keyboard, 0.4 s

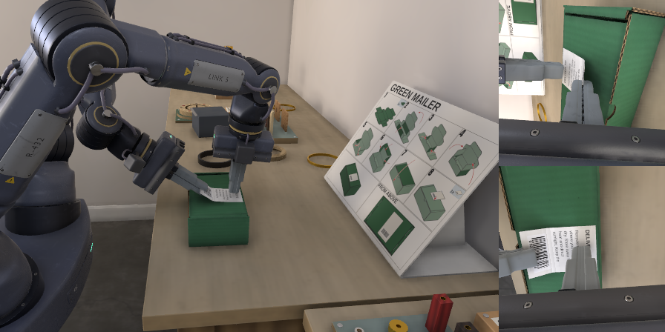R -16 358 749, -14 98 11, 98 12 15, 0. L -85 360 741, 81 57 11, -57 82 -8, 0. Base. Camera 445, 2 39 92, 100 -4 0

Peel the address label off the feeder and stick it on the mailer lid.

R> f12 z2 L> a1 z12
